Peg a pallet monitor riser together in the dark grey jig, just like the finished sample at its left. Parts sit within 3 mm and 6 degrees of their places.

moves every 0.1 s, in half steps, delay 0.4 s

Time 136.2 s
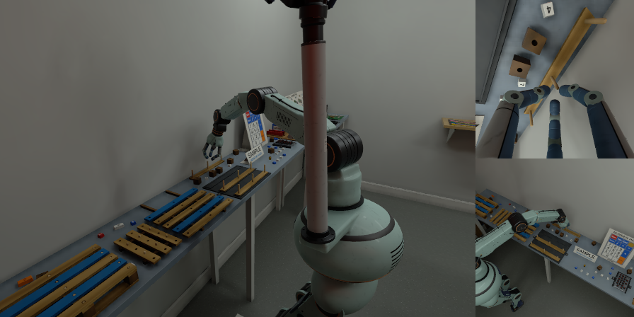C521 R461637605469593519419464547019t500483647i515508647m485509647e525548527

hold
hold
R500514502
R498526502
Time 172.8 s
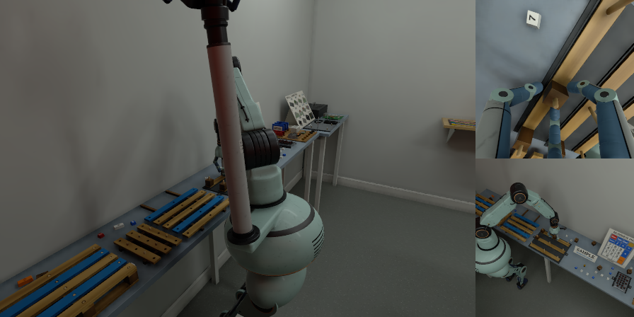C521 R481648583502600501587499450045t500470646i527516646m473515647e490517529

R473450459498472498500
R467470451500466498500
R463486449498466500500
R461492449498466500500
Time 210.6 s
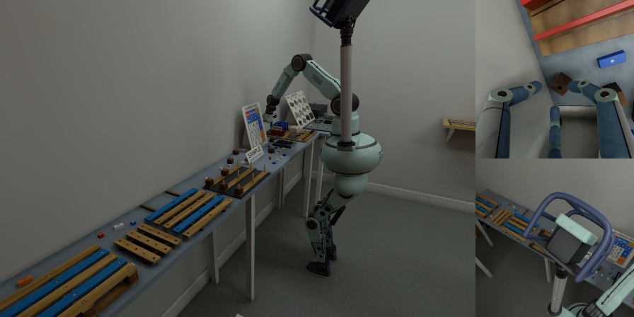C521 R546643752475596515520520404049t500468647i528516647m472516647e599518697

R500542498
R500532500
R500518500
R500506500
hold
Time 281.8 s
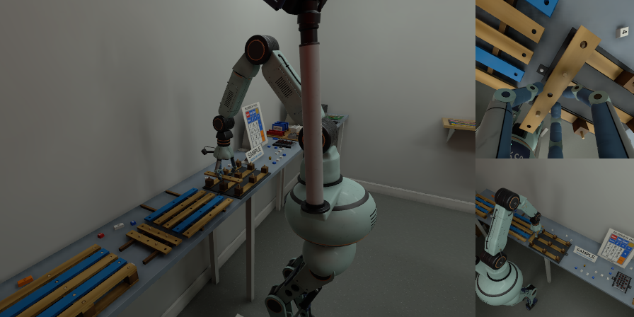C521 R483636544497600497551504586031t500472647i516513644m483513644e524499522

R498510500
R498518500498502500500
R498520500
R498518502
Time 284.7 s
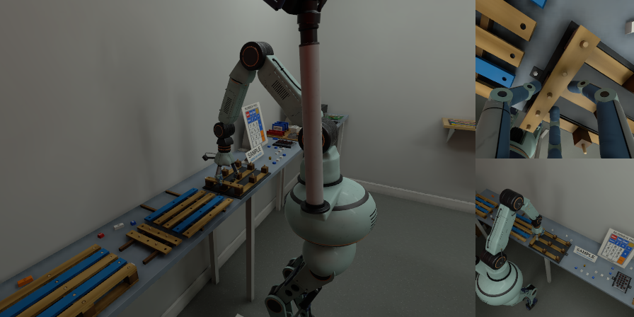C521 R483644545498600496551504586049t500467647i528516646m472516646e519504526

R446488413
R444496411500500500500
R442498411500500500500
R444500411
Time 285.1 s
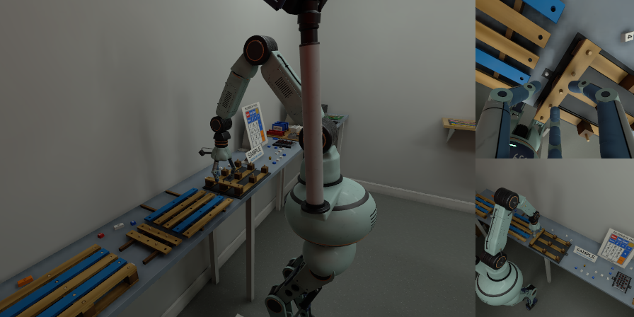C521 R480636541497600496551504586051t500467647i529517646m471517646e522499519

R444500409
R442500409500500500500
R444500409
R444500411
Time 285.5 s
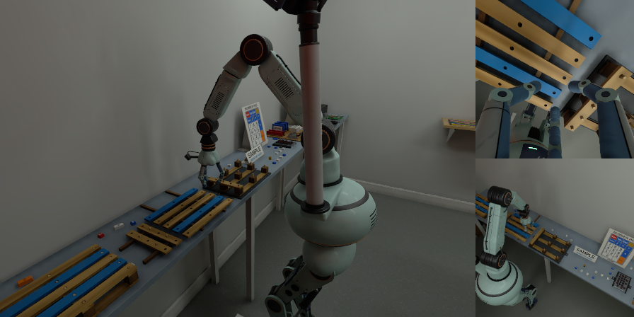C521 R467633519499600498551503586051t500467647i529517646m471517646e517500509

R444500411
R446502413
R444504411500500500500
R444510411
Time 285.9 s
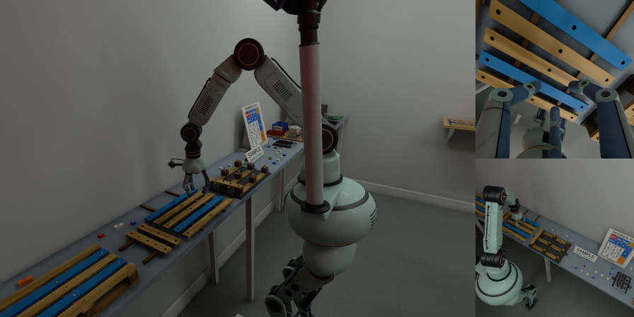C521 R455633499499600499551501586051t500467647i529517646m471517646e511503500

R444516411
R446522415
R446526415500500500500
R452528423
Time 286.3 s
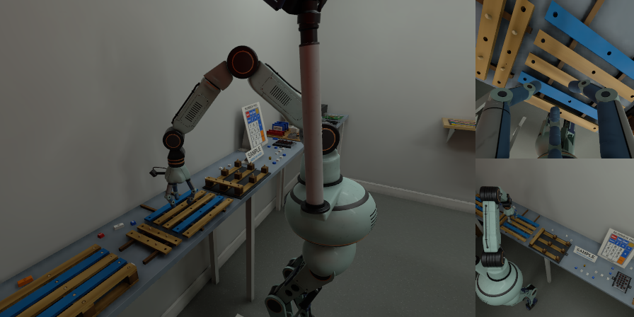C521 R442634480500600499551501586051t500467647i529517646m471517646e504510490

R459528435
R469522451
R479516468
R488508484
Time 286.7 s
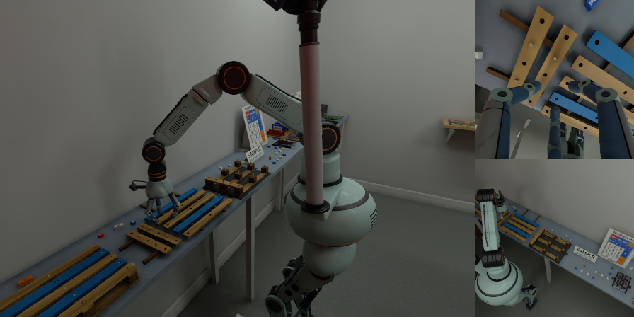C521 R430638460501600500552500586051t500467647i529517646m471517646e496521479

hold
R500500500
hold
R500502502
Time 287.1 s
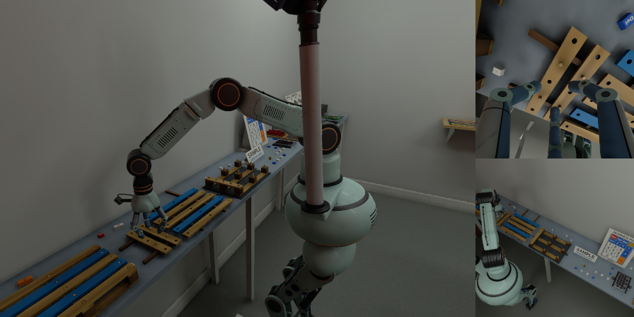C521 R423643449500600500552500586051t500467647i529517646m471517646e491532472

R500518502
R498536500
R498540500
R500534502
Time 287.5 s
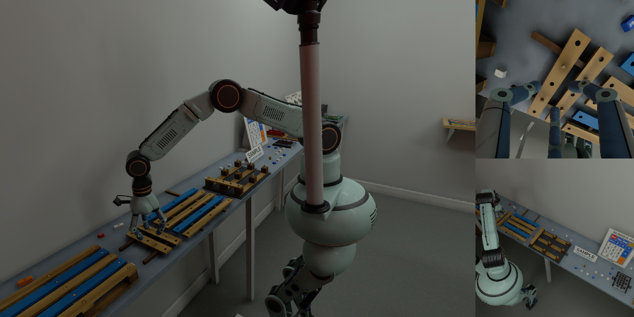C521 R423644448500600500552500586051t500467647i529517646m471517646e491532472

R500520502
R500506500
hold
Rt500506499i496498500m504497500
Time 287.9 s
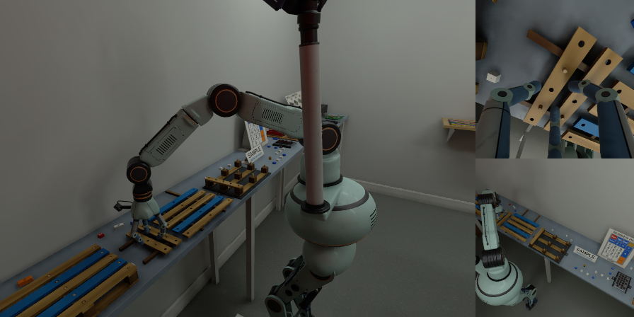C521 R422649448500600499552500586051t500467647i529517646m471517646e489536471

R500500500502498500500m508495500
Rt500506500i496498500m504498500
R500500500500500500500t500500501i496497500m504498500
Rt500499500i496497500m498500500
Ri496497500
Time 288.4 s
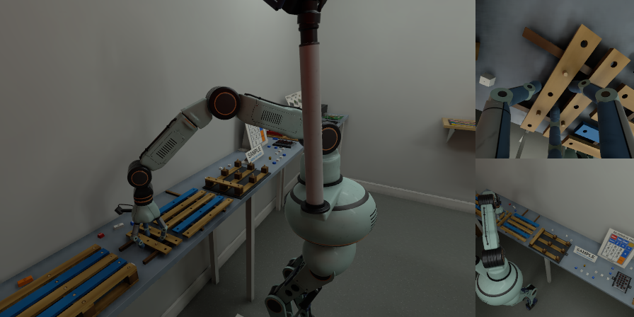C521 R422652448500600499552500586049t500468647i528517646m472517646e489538471

Rt500506499i497498499m503497499
Rt500510497i494496497m509495497
Rt500512496i491494495m513493495
Ri492493496m510493496
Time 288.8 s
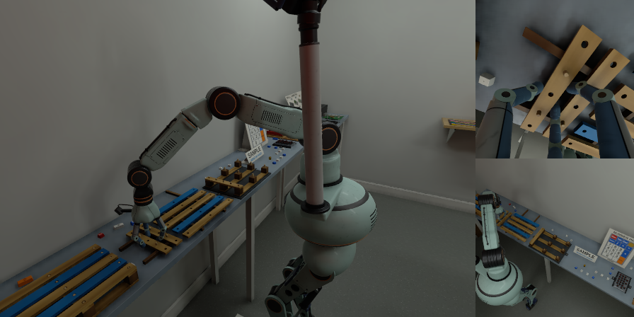C521 R422652448500600500551500586041t500470647i524515647m476515647e489538471

Rt500511497i494492497m505493498
Ri496494498m503493498
Ri498494498
R500496500
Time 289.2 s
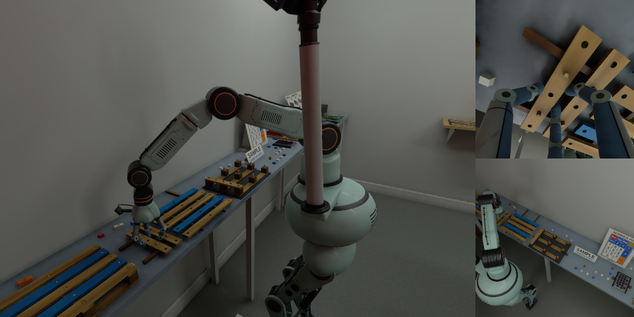C521 R422652448500600500551500586036t500472647i520514646m479514646e489538471

R500478500
R502456502
R512436514
R521424530
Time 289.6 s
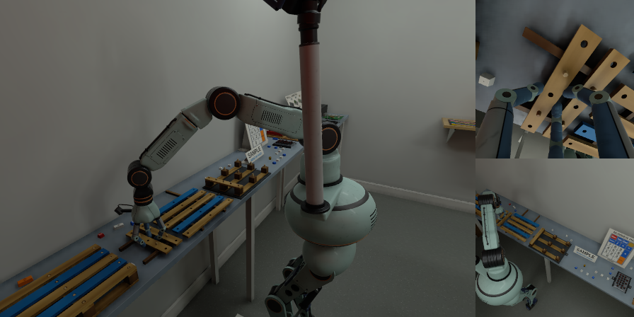C521 R422652448500600500551500586030t500472647i516513644m485513644e489538471

R535432555
R546452575
R554474587500500500500
R554492589
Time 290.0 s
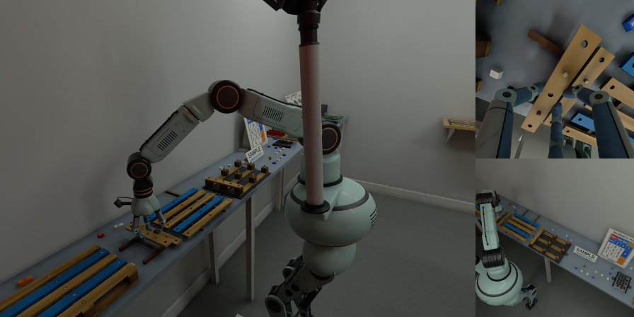C521 R423644450500600500551500586030t500472647i516513644m485513644e491531473

R556498591
R558500593500502498500
R558500591
R556500591500500500500
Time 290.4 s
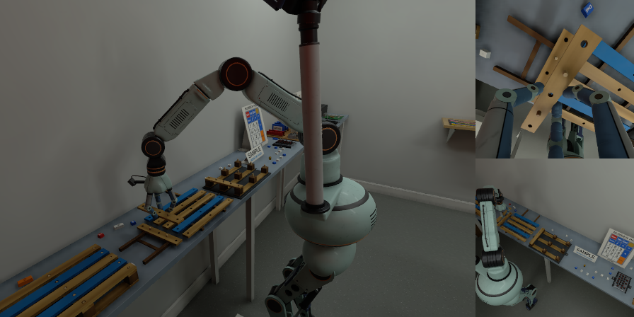C521 R433633465499600500551501586030t500472647i516513644m485513644e500515482

R556500589
R558500589
R558500591
R556500591
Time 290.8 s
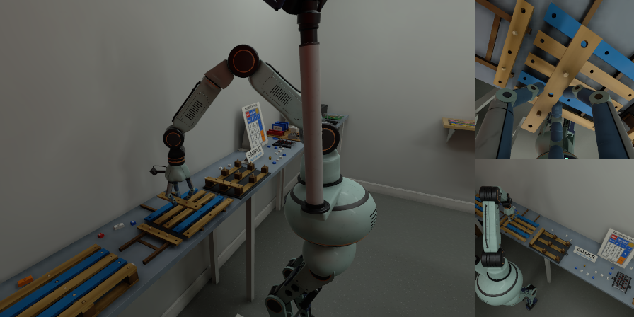C521 R445632485499600499552501586029t500473647i516513644m485513644e506507493

R556500591500502500500t500510496i497495499m503495498
R556500591
R556500589
R558502591
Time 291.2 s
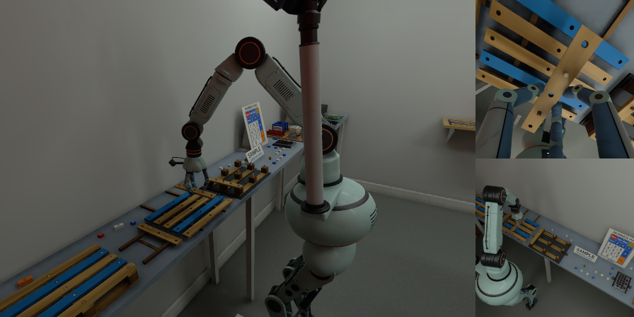C521 R458632505499600498551502586029t500473647i516513644m485513644e513501502

R558500591
R556500591
R556502591500500500500
R556506589
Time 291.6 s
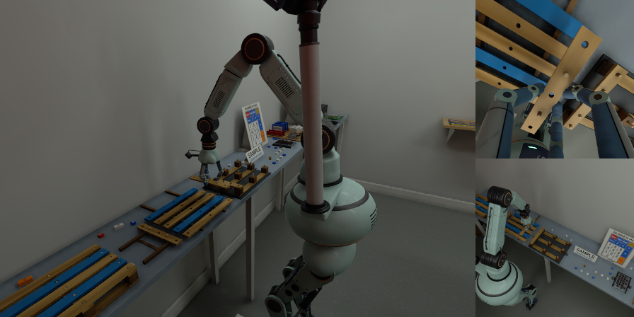C521 R471632525498600498552503585028t500474647i515513644m486513644e520498512

R556508589t500509497i499494498m501495499
R556510589
R552510583
R546510575
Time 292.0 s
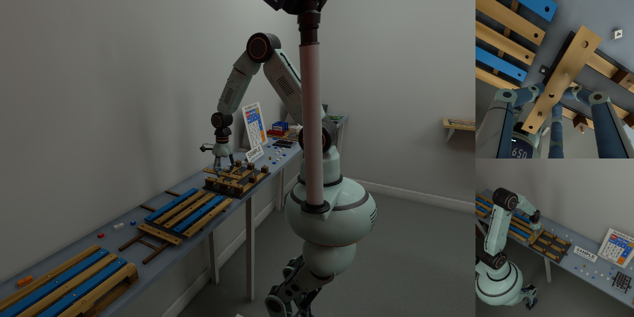C521 R483633546498600497552504585028t500474647i515513644m486513643e526498521

R537510557
R523506537
R512504516
hold
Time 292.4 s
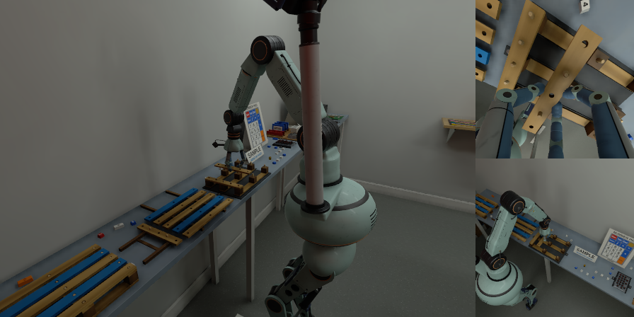C521 R495635565497600496552504585027t500474647i515513644m486512644e530500531

hold
R498498500
R498500500
R498510500496502500500
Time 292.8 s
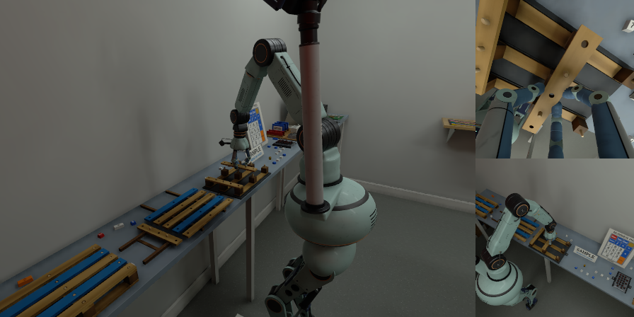C521 R501636574498600497552504585027t500474647i515512644m486512644e532501536

R496520498494504500500
R498520500
R500518500
R500516500
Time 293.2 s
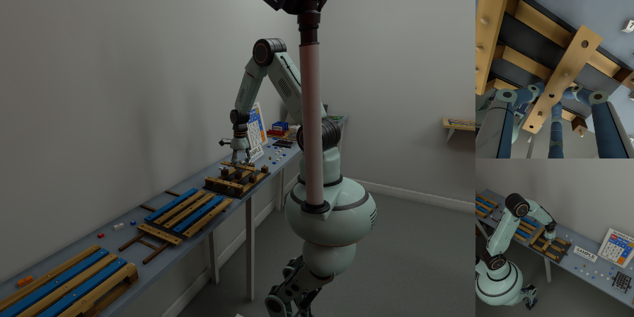C521 R501636574498600497552504585027t500474647i515512644m486512644e532501536

R500518498
R500518500
R500518500
R500510500
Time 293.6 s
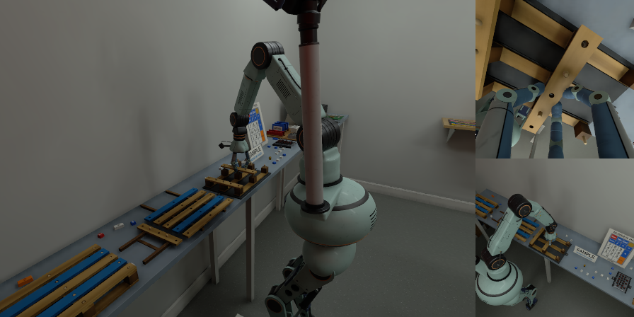C521 R500640574498600494554506584027t500474647i515512644m486512644e530504539

hold
hold
R500500500
hold
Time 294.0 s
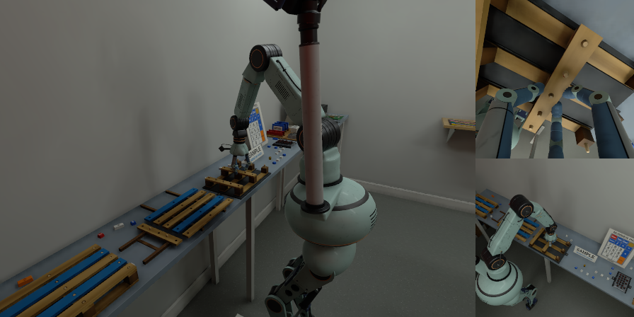C521 R500644573498600494554506584028t500473647i515512643m486512643e529507541

hold
hold
R500500500
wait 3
Rt500508497i499496499m501496499
R500504498t500502499i500499500m500499500
Rt500499500i501501500m499501500
R498504498t500497500i503501500m497502501
Rt500495500i505502500m493503501
Rt500495500i510502502m489502502
R500500500t500498500i512502503m487502503
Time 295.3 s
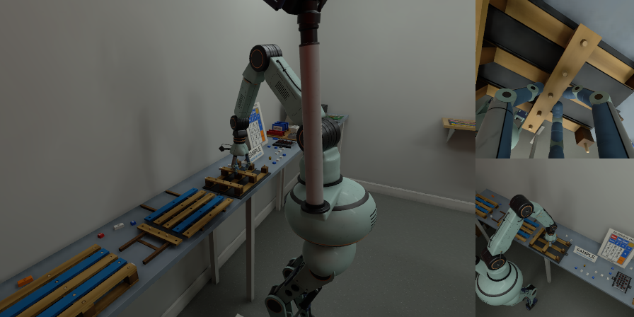C521 R501644574498600494554506584029t500472647i515514644m486514643e529507541

Ri509501502m491500502
Rt500501499i504500501
Rm499499500
hold
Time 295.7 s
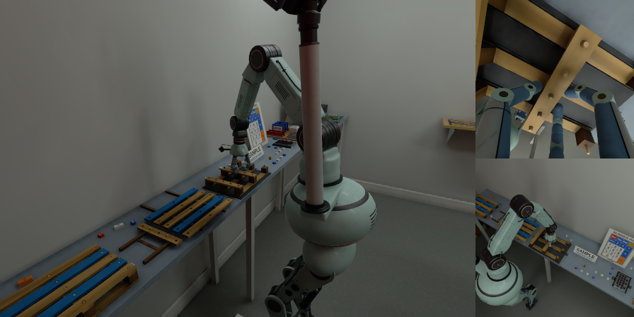C521 R500644573498600494554506584040t500467647i520516644m481517644e529507541

R500498500
R500494500t500499500i501500500m499500500
R500478498
R496462490
R479456468
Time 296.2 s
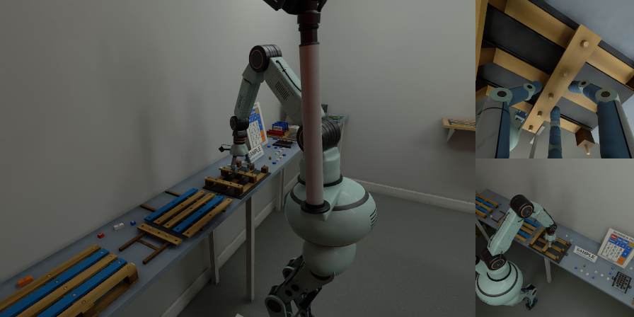C521 R500644573498600494554506584049t500468646i528517646m472517646e529507541

R463460443
R452474425
R448488415500498500500
R444496411
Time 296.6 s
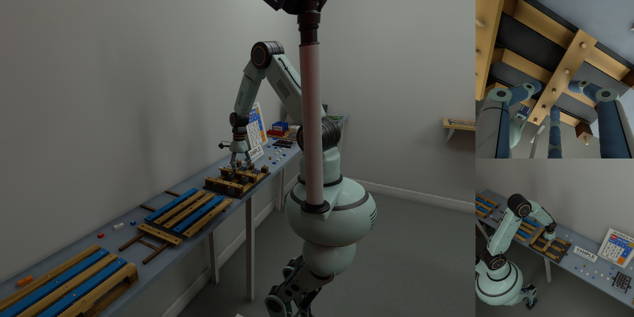C521 R500640573498600495554506584051t500467646i529517646m471517646e530504538

R444500411500500500500
R444500411500500500500
R444500411
R444500413500500500500
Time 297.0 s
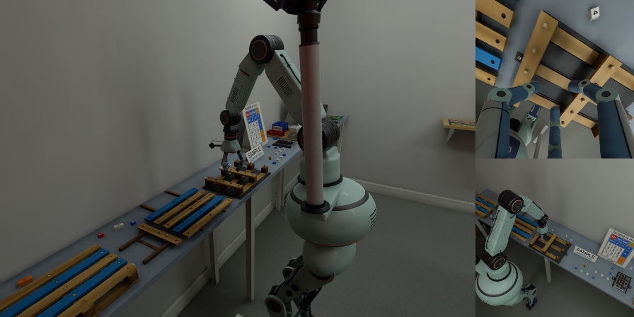C521 R490634557498600495553505584051t500467646i529517646m471517646e528499528

R444500413
R446500413
R446500413500498500500
R446500413
